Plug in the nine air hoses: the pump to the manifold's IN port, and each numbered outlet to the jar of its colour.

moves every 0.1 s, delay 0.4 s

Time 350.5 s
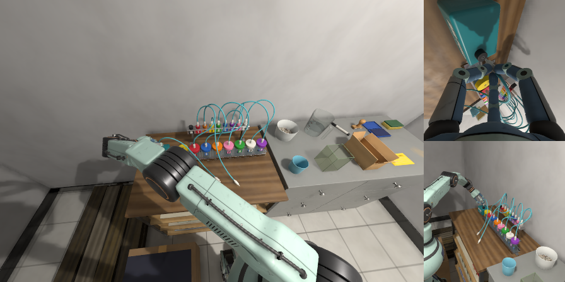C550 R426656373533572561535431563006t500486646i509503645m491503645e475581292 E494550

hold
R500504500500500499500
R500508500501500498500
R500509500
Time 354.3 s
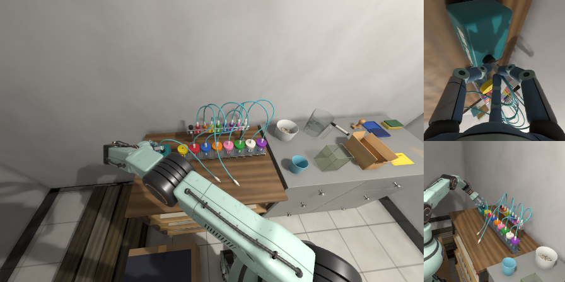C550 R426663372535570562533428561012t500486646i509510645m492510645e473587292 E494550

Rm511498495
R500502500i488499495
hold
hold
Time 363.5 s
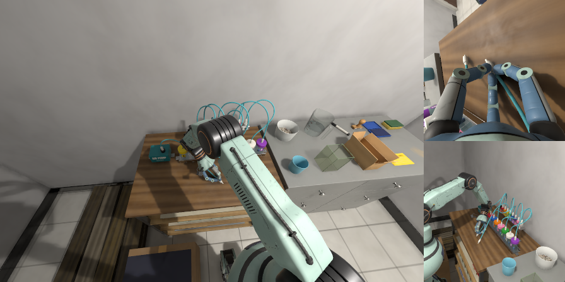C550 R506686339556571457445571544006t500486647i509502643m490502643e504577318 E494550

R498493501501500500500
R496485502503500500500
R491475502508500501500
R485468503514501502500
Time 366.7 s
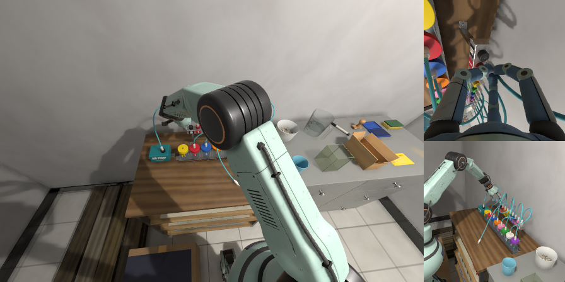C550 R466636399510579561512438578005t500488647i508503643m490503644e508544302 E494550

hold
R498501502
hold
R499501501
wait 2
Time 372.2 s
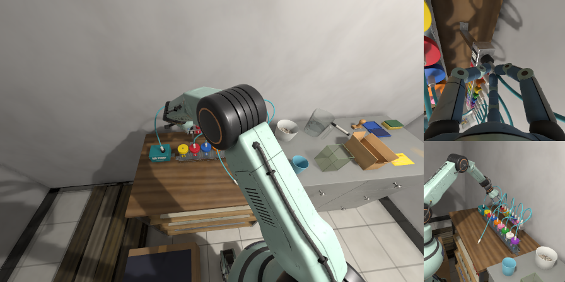C550 R467642401509579561513438578022t500480647i515509646m483510646e508547304 E494550

R500500499i498498499
R499496495
R498491489i499499500
R497484481
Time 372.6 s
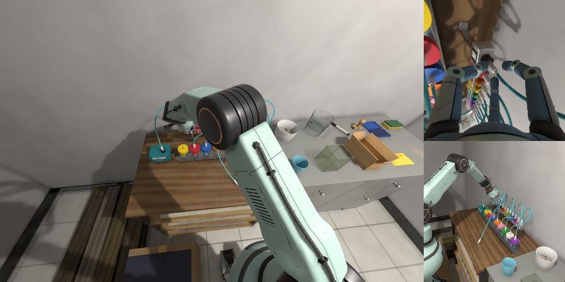C550 R467642400509579561513438578029t500479647i520512647m481511647e508547304 E494550

R495480475498500499500
R493479467495498495500
R493482461491496491500
R500493459485493488500
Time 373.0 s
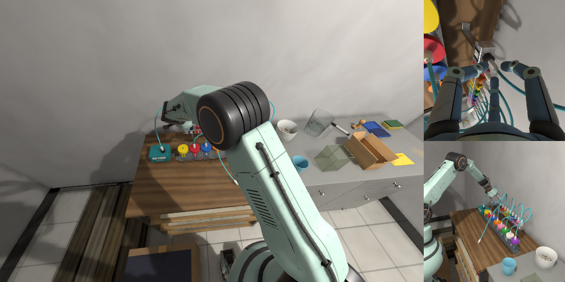C550 R466637394509579561512438578027t500479647i519511647m481511646e508543300 E494550

R510504458480491485500
R524514460476489486500
R536521464474488488500
R544524470474487490500
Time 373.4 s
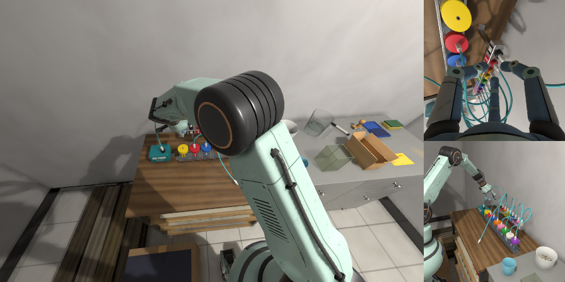C550 R466632377517586549497451587027t500479647i518511647m481511646e509536293 E494550

R549527473475487492500
R551529475475487493500
R551529477476486493500
R550529479477486493500
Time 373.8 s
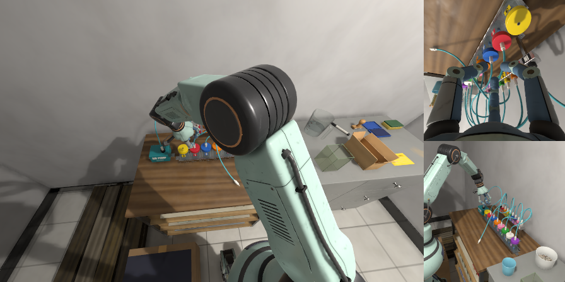C550 R482641361526594520474487596027t500479647i518511647m481511646e513534293 E494550

R549529481477487494500
R545527484475489495500
R540525487474492495500
R530522491475495496500
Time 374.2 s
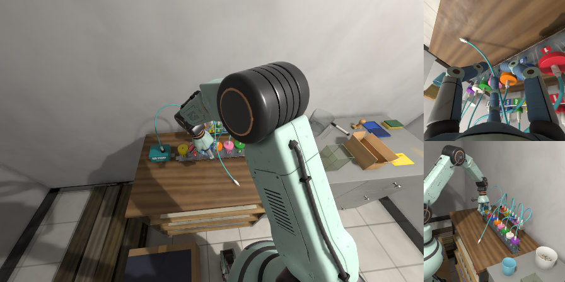C550 R502652352534594496457519588027t500479647i518511647m481511646e518536299 E494550

R519519494477498498500
R511518496484500499500
R506516497491500499500
R503509497496500500500
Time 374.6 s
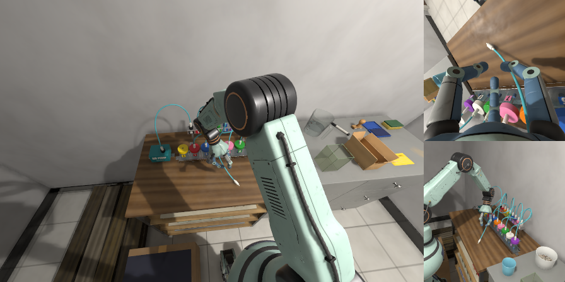C550 R520663345542584466449553568027t500479647i518511647m481511646e521548311 E494550

R501503499499500500500
R500500500
hold
hold
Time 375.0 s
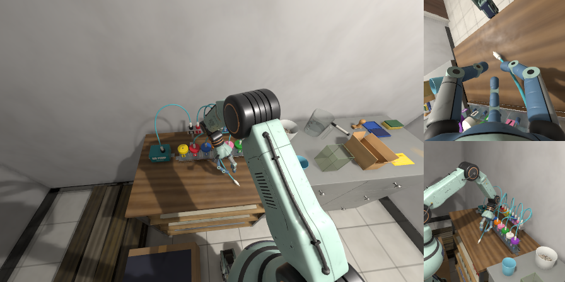C550 R523669343543577452449564557027t500479647i518511647m481511646e521557318 E494550

R505507494503499502500
R510515489505498505500t500508497i491495496m509494496
R512521487506498506500t500502500i498499500m502498500
R513525487506499505500t500510496i488493494m512493494
R510523490504499503500t500499501i501501501m499501501
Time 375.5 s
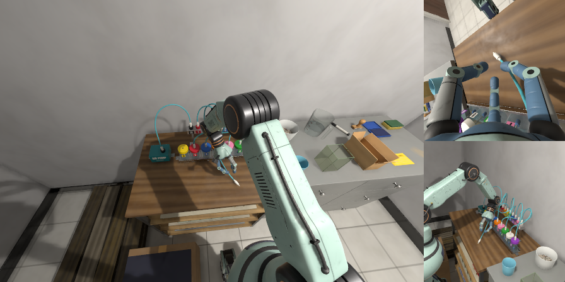C550 R524669343543577453449563558027t500479647i518511647m481511646e522556317 E494550

R506519493t500497501i504502502m496502502
R503513496501500501500
R502508498
R501504499t500499501
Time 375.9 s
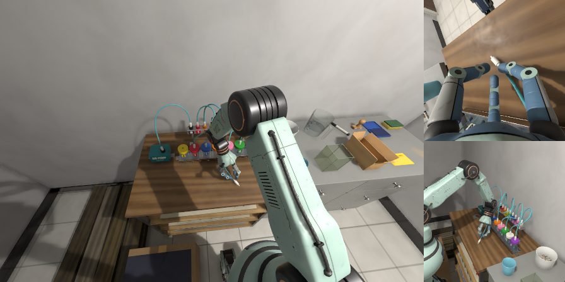C550 R529680337537584461442554561009t500486644i510506643m490506643e524555317 E494550

R500501500
hold
hold
Rt500504500i491495500m509495500
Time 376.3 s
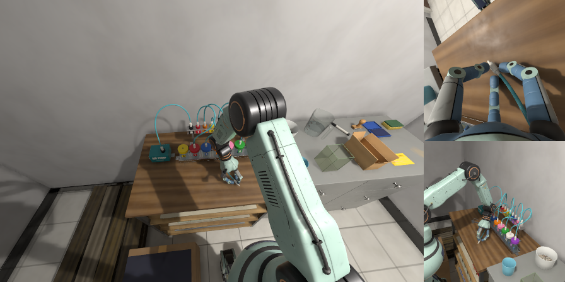C550 R530684336537585462442553562022t500481646i516509646m484509646e524556318 E494550

Ri477487486m522487486
Rm522487485
Ri481490485m519490485
Rt500505498i476492482m524492482
Rt500508497i475494482m525494482
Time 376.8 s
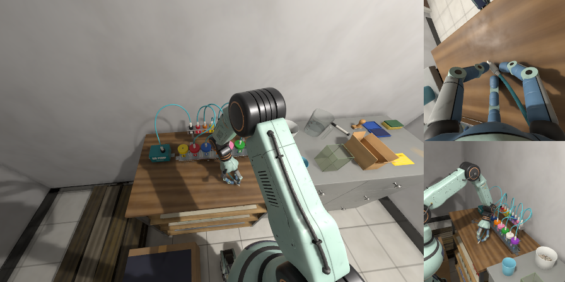C550 R530684336537585462442553562015t500483647i512507647m488507646e524556318 E494550

Rt500510496
Rt500513495
Rt500515494
Rt500516493
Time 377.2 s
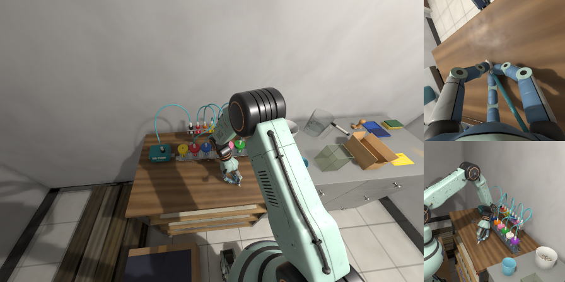C550 R530684336537585462442553562008t500482648i508500642m491500642e524556318 E494550

hold
hold
R498494501501500500500
R495486502503500500500
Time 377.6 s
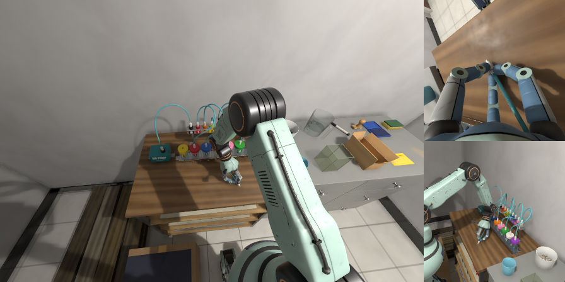C550 R530684336537585462442553562007t500484647i508502643m491502643e524556318 E494550

R489479502508501501500
R482476503514502502500
R471477505521504502500
R461481507525507503500
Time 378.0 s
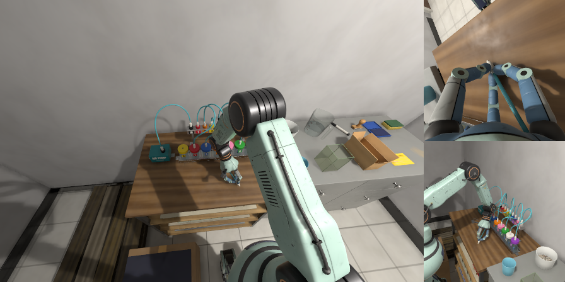C550 R529682336537585462442553562006t500485647i508502643m491502643e524554317 E494550

R456482512526509505500
R453482516525511506500
R453482519523513508500
R453481522522514509500
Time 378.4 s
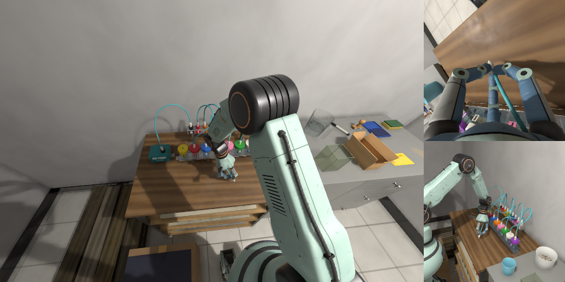C550 R517672339532594488445529579006t500485647i508502643m491502643e521540305 E494550

R455480523520514510500
R454480523520513511500
R454480522520512512500
R454481521519512513500
